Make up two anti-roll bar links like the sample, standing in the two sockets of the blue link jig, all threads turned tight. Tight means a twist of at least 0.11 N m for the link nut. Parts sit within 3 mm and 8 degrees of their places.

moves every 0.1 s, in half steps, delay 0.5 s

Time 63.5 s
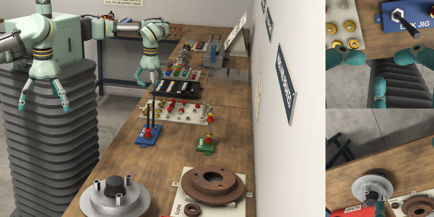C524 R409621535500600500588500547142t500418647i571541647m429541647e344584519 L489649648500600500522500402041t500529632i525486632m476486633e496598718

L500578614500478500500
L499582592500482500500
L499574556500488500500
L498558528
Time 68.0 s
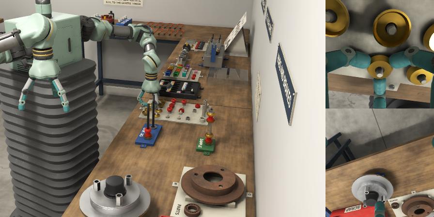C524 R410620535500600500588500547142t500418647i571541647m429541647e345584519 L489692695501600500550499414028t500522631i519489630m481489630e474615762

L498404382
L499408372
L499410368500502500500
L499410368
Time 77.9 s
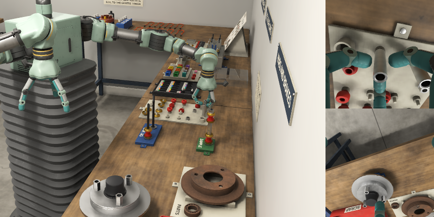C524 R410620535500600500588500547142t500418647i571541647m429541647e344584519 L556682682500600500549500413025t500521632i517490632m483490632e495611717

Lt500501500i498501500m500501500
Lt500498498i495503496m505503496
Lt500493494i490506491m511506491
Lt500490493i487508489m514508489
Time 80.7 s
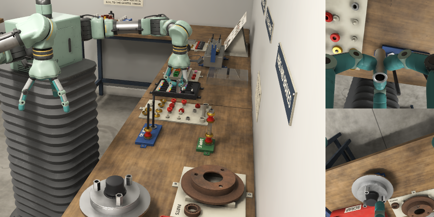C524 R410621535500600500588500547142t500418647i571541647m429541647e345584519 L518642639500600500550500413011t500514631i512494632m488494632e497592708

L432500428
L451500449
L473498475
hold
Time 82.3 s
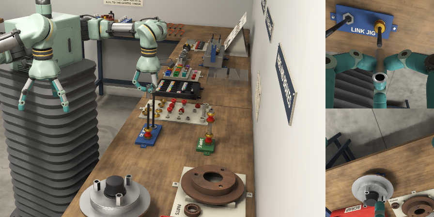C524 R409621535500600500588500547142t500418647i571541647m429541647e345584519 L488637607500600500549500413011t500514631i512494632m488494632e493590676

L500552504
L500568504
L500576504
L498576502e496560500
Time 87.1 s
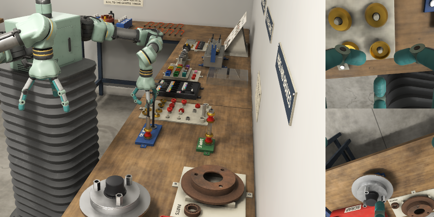C524 R410620535500600500588500547142t500418647i571541647m429541647e345584519 L484680668500600500521500402041t500529633i525486632m475486632e489615738

L500510502
L500524500
L500536500
L498534500
L498522502
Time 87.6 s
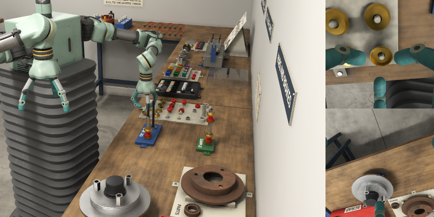C524 R410621535500600500588500547142t500418647i571541647m429541647e345584519 L484684669500600500522500402041t500529633i525486632m475486632e488617739

L498510502
hold
hold
hold
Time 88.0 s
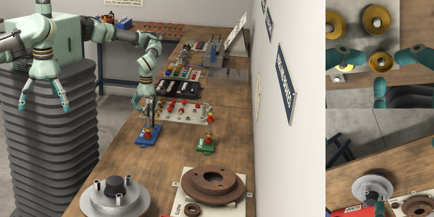C524 R410621535500600500588500547142t500418647i571541647m429541647e345584519 L484688668500600500522500402041t500529633i525486632m475486632e488619738

hold
hold
L498498500
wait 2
Lt500494500i496502500m504502500
hold
Lt500495500i496502500m504502500
Lt500497500i496502500m504502500
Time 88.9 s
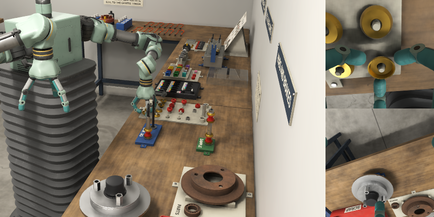C524 R410621535500600500588500547142t500418647i571541647m429541647e345584519 L484690668500600500522500402041t500529633i525486632m475486632e487621738

Lt500502500i496502500m499500500
Lt500499498i497502498m503502498
Lt500494496i491505494m510506494
Lt500490495i489506493m513507492
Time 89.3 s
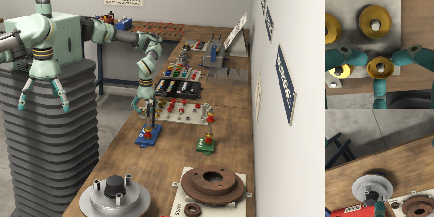C524 R410621535500600500588500547142t500418647i571541647m429541647e345584519 L484690668500600500522500402035t500525633i522487632m478487632e487621738

hold
Lt500492496m511506494
hold
hold
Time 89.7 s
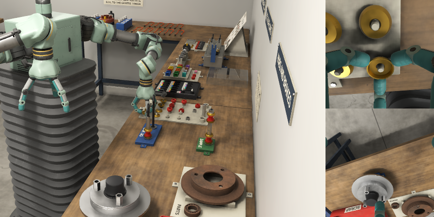C524 R410621535500600500588500547142t500418647i571541647m429541647e345584519 L484690668500600500522500402032t500525633i519489633m478488632e487621738

L500484502
L500468502
L500448498
L499432490
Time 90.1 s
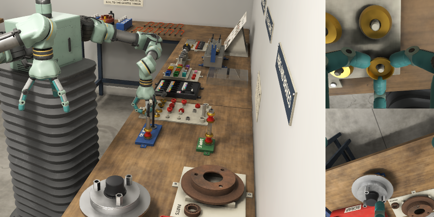C524 R410621535500600500588500547142t500418647i571541647m429541647e345584519 L484690668500600500522500402029t500523632i518489631m480489631e487621738

L500408470
L503388448
L506378428i491507494m511507494
L506376418
L507378414
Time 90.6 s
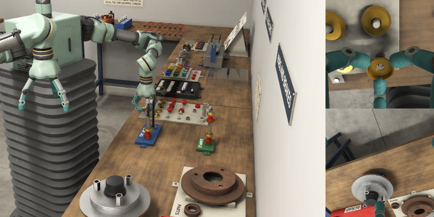C524 R410621535500600500588500547142t500418647i571541647m429541647e345584519 L484686668500600500522500402029t500523632i518489631m480489631e488619738

L505380412
L505390402
L508406388
L511438374
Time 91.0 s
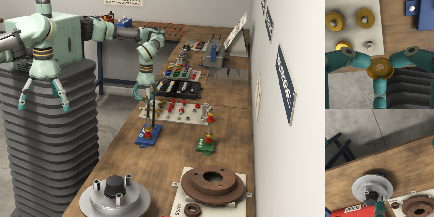C524 R410620535500600499588500547142t500418647i571541647m429541647e345584519 L484672662500600500522500402029t500523632i518489631m480489631e492610731

L511466364
L511488366
L509496376t500491495i489507493m512508492e479498375
L507500404t500490494i487508492m514509491
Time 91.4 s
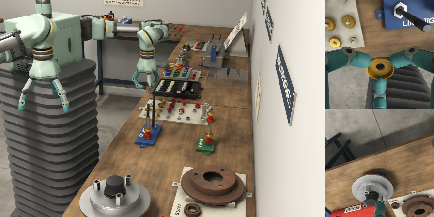C524 R410621535500600500588500547142t500418647i571541647m429541647e345584519 L486648645500600500522500402029t500523632i519490631m481489631e497598714

L504502434t500489493i485509490m515510490
L504498468
R500494506500500500500 Lt500492496i490506494m510507494
L500498502t500493496i491506495m510506494
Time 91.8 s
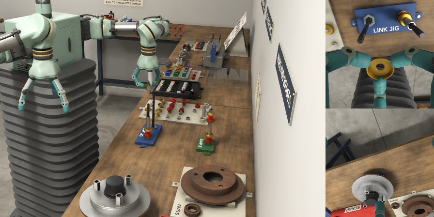C524 R409621535500600500588500547142t500418647i571541647m429541647e345584519 L487640622500600501522501402029t500523632i519490631m481489631e496591691

hold
hold
L498512502
L498528504
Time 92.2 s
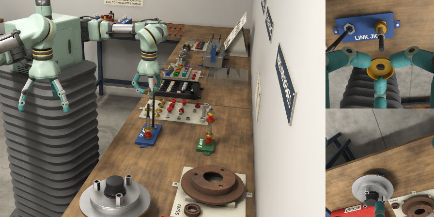C524 R409621534500600500588500547142t500418647i571541647m429541647e345585519 L489641607500600501522501402028t500523632i518490631m480490631e493591677

L498542504
L500546506
L500540504
L500532504
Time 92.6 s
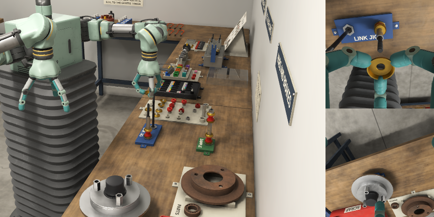C524 R410620535500600500588500547142t500418647i571541647m429541647e345585519 L489641607500600500522500402029t500523632i519490631m480490631e493591677

L498528502
L498532504
L498546504
L500556504
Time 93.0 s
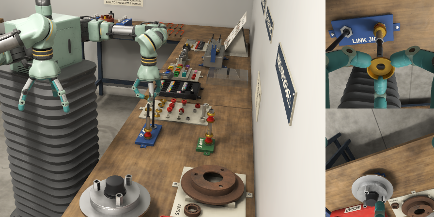C524 R409621535500600500588500547142t500418647i571541647m429541647e345585519 L489646607500600500522500402029t500523632i519490631m480490631e493595677

L500560504
L500550504
L498530502
L498512502
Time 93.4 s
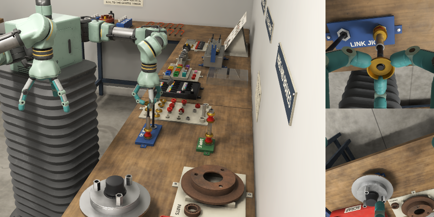C524 R410620535500600500588500547142t500418647i571541647m429541647e345585519 L489653607500600500522500402029t500523632i519490631m480490631e493599677

L498500502
hold
hold
hold
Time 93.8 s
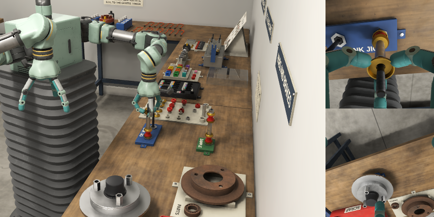C524 R410621535500600500588500547142t500418647i571541647m429541647e345585519 L489663607500600500522500402029t500523632i519490631m480490631e493606678

hold
L500496504
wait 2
L498496504t500496498i495503497m505504497
Lt500500501i499500500m501500500
L498494504t500501500i501499500m499499500
L500486504t500503500i502499500m498499500
L500462504t500504499i503499499m497498499
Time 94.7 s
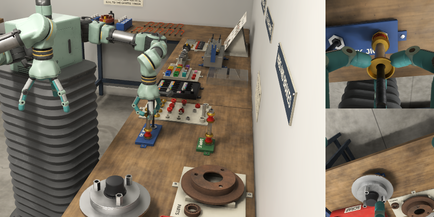C524 R410621535500600500588500547142t500418647i571541647m429541647e345585519 L489665607500600500522500402029t500523632i519490631m480490631e493607678

L500432504500498500500i503499500
L500394504500496500500i503498500m498499500e500438494
L503372512i503498501m499499501
L520384543500494500500t500500501i502498501m499499501
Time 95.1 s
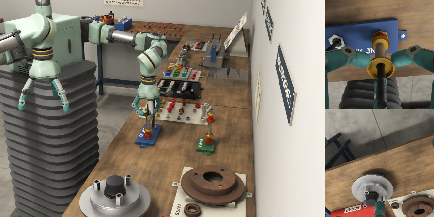C524 R410620535500600500588500547142t500418647i571541647m429541647e345585519 L489665607500600500522500402031t500525633i520489632m479489632e493607678

L540422580500494500500
L556480613500492502500
L565526628500494502500
L567558630500494502500
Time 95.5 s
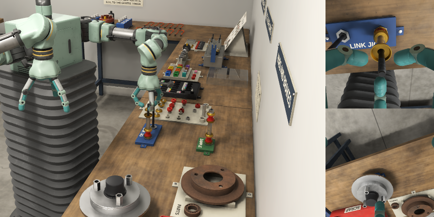C524 R410621535500600500588500547142t500418647i571541647m429541647e345585519 L489655607500600500522500403038t500529632i523488631m476487631e493600678

L565570628500494500500e506550616
L563572626500494500500e498548610
L561572626500494500500e490550608
L563572626500494500500
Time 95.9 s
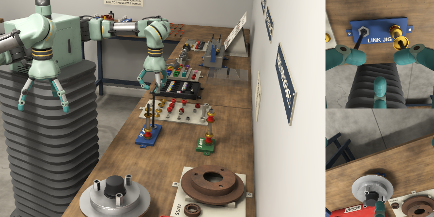C524 R409621535500600500588500547142t500418647i571541647m429541647e345585519 L496641621500600500526500404040t500529633i524486632m476487632e496590688

L563572626500494498500
L565572626500494498500
L561574623
R498498502 L556578609502494500500
